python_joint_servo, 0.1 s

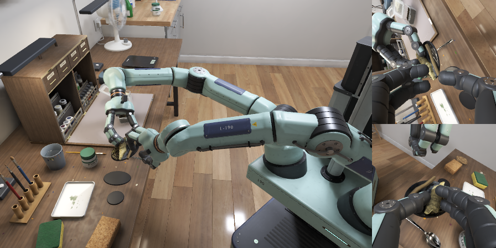R joints 82 62 91 60 -61 109 -44, 567 -570 104, 39 76 -51, 92 -30 26, 11, tips 0 -17 176, 15 11 176, -15 22 179. L joints -48 64 -5 57 23 46 -69, 568 -460 129, 6 -76 -65, -16 63 -76, 13, tips 0 19 159, 15 -17 160, -15 -17 160. Torso joints 282. Camera 893 182 775, -52 -61 -60, -76 65 0
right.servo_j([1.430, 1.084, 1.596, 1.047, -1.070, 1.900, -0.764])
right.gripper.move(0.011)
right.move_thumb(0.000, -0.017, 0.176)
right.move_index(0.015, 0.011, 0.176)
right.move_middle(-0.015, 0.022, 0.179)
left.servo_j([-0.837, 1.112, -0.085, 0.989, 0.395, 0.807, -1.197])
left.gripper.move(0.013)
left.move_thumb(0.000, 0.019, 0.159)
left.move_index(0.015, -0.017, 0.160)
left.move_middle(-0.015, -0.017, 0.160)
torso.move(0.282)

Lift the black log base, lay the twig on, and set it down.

right.servo_j([1.487, 1.084, 1.626, 1.093, -1.041, 1.811, -0.685])
right.gripper.move(0.000)
right.move_thumb(0.000, -0.011, 0.174)
right.move_middle(-0.015, 0.009, 0.175)
left.servo_j([-0.819, 0.977, -0.066, 1.164, 0.401, 0.777, -1.219])
left.gripper.move(0.027)
left.move_thumb(0.000, 0.027, 0.159)
left.move_index(0.015, -0.025, 0.160)
left.move_middle(-0.015, -0.025, 0.160)
